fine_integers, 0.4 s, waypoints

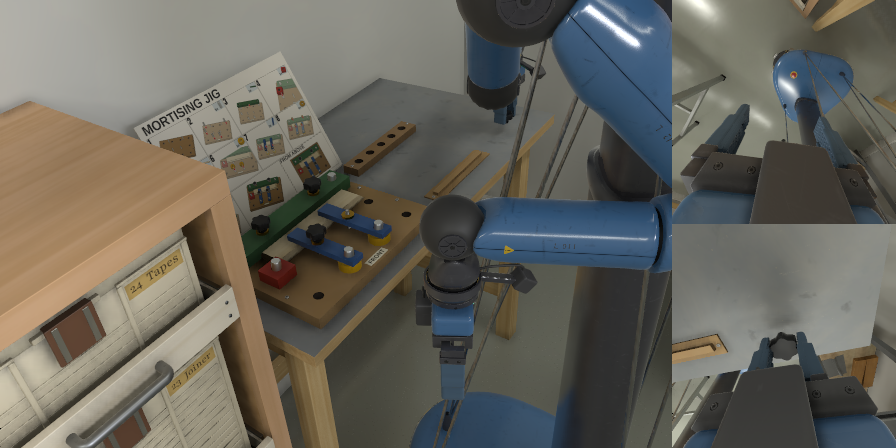R 10 -648 850, -1 0 -100, -54 -84 0, 36. L 139 216 925, 0 0 -100, 0 -100 0, 94. Base. Camera 139 819 1596, 18 -79 -58, -98 -14 -11
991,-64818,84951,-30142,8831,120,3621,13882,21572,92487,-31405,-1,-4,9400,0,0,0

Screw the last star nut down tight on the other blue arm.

9890,-58057,87669,-31357,-1686,111,2660,13930,21618,92466,-31414,0,3,9400,-3,4,0
